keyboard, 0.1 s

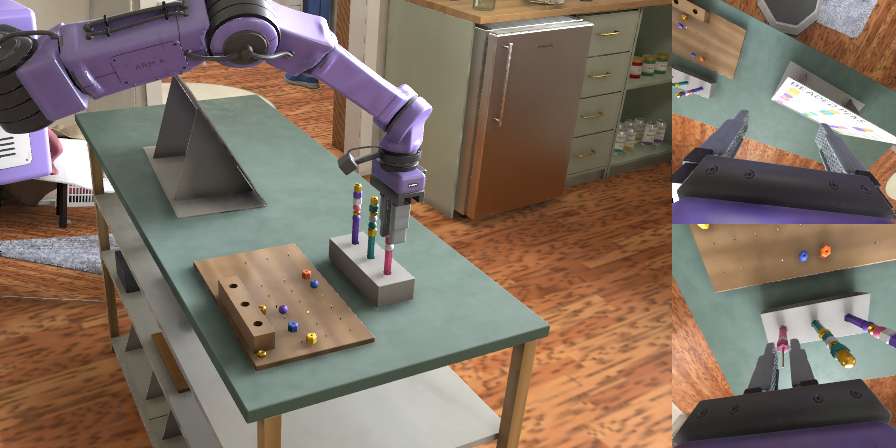R 118 599 1170, 0 100 0, -44 0 90, 20. L -221 319 1484, 0 100 0, -63 0 77, 94. Base. Camera 721, 2 45 89, 100 -4 0

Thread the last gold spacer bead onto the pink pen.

R> a10 r5 s8 q4
